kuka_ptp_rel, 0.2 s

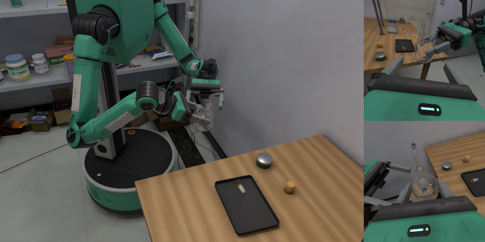R joints 1 30 22 125 -116 74 -21, 542 -369 146, 76 45 -47, 51 -86 0, 69. L joints 37 -3 -54 93 -126 40 -22, 525 -289 135, 20 -96 -21, -98 -20 -1, 110. Torso joints 592. Camera 725 -1157 711, -25 77 -59, 95 32 1

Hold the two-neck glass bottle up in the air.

R: GRIP(58.8)
L: PTP_REL {A1 0.32, A2 -1.45, A3 -0.72, A4 -2.69, A5 0.27, A6 -1.21, A7 -1.23}
